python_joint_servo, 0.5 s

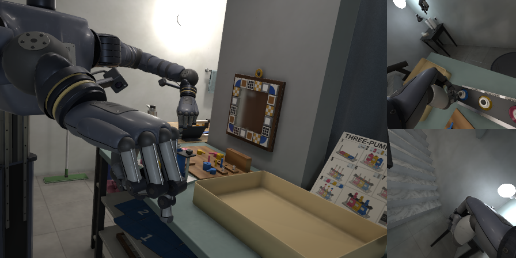R joints 94 62 -97 96 41 -40 61, 688 -332 295, 43 1 -90, 90 -1 43, 0, tips 21 44 80, 18 47 124, 6 44 75, -10 40 66, -22 39 60. L joints 96 114 -107 124 112 -59 -57, 302 397 181, 0 1 -100, -53 85 1, 0, tips 15 -37 124, 16 -58 125, 7 -45 63, -10 -43 56, -22 -42 51. Torso joints 790. Base. Camera 839 -593 456, -43 88 -22, 88 46 12
right.servo_j([1.635, 1.077, -1.698, 1.681, 0.708, -0.700, 1.068])
right.gripper.move(0.000)
right.move_thumb(0.021, 0.044, 0.080)
right.move_index(0.018, 0.047, 0.124)
right.move_middle(0.006, 0.044, 0.075)
right.move_ring(-0.010, 0.040, 0.066)
right.move_little(-0.022, 0.039, 0.060)
left.servo_j([1.684, 1.991, -1.872, 2.172, 1.948, -1.027, -0.998])
left.gripper.move(0.000)
left.move_thumb(0.015, -0.037, 0.124)
left.move_index(0.016, -0.058, 0.125)
left.move_middle(0.007, -0.045, 0.063)
left.move_ring(-0.010, -0.043, 0.056)
left.move_little(-0.022, -0.042, 0.051)
torso.move(0.790)
base.move(0.000, 0.000, 0.000)

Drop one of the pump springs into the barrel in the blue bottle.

right.move_index(0.018, 0.048, 0.125)
right.move_little(-0.023, 0.038, 0.060)
left.servo_j([1.680, 1.990, -1.885, 2.178, 1.952, -1.011, -1.000])
left.move_thumb(0.016, -0.046, 0.121)
left.move_index(0.018, -0.048, 0.122)
left.move_middle(0.007, -0.045, 0.062)
left.move_ring(-0.010, -0.044, 0.055)
left.move_little(-0.022, -0.042, 0.050)
